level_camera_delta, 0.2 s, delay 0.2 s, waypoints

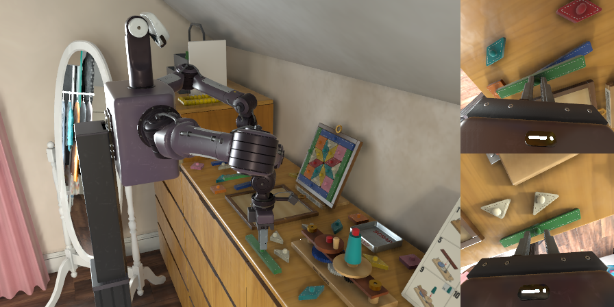R 87 683 1061, 0 100 0, 6 0 -100, 28. L 56 661 1569, -1 100 0, 99 1 -12, 14. Base. Camera 1759, -1 35 94, 100 2 0

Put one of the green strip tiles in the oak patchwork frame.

R500500499 L544502419500500499487 B500500500
